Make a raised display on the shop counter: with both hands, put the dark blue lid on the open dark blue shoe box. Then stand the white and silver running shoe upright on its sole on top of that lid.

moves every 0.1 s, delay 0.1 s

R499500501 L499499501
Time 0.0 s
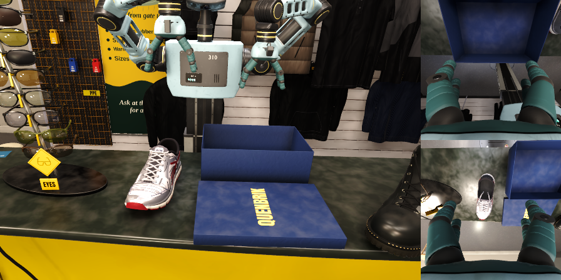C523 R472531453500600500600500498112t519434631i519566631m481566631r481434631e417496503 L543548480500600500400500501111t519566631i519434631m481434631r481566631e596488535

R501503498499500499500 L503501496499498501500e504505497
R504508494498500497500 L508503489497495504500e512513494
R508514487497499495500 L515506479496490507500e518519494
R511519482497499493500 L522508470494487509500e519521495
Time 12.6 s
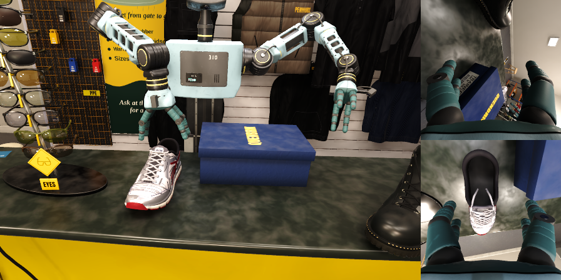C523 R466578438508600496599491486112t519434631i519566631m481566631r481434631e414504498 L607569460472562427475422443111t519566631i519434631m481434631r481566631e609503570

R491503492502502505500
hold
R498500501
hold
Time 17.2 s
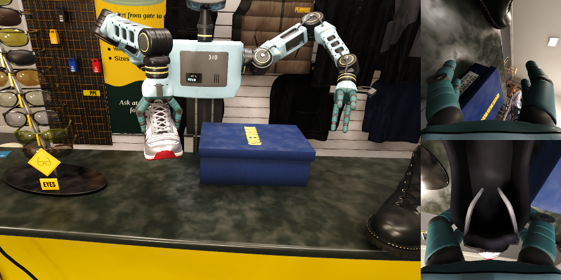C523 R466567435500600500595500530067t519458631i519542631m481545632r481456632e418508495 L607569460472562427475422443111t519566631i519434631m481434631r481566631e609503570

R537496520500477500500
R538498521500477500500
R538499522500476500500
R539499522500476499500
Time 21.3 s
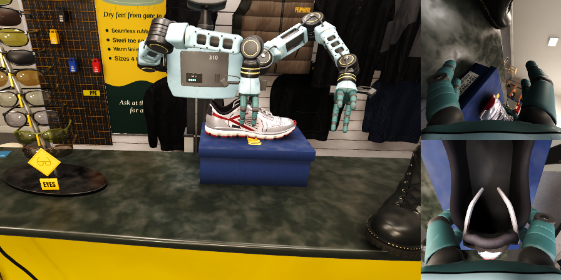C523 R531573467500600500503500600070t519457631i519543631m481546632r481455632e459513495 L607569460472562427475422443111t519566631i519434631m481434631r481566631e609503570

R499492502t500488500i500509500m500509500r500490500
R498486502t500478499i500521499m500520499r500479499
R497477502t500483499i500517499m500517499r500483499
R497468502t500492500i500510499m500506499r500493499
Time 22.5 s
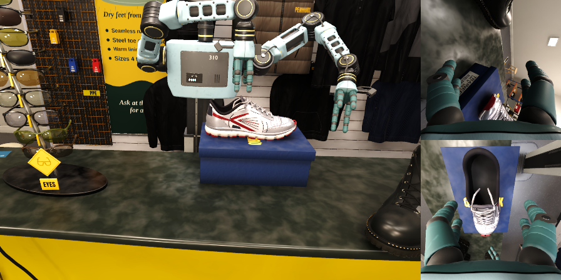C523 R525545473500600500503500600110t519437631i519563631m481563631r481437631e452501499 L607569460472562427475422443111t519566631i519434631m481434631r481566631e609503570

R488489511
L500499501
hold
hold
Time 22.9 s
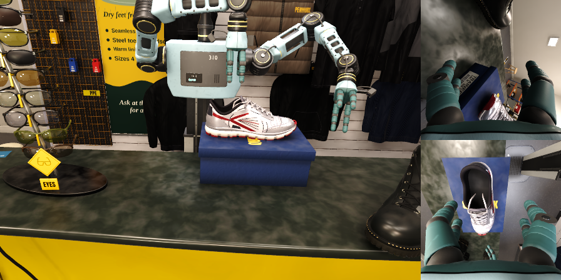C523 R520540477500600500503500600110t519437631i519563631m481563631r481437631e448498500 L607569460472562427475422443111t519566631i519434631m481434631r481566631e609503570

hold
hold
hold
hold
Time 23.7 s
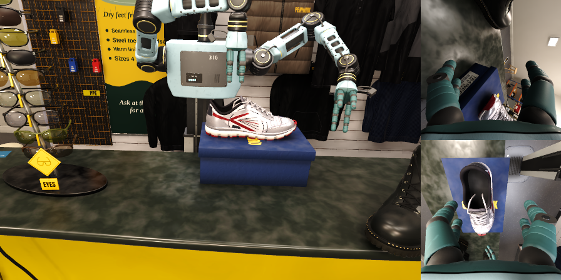C523 R520540477500600500503500600110t519437631i519563631m481563631r481437631e448498500 L608569460472562427475422443111t519566631i519434631m481434631r481566631e609503570

done
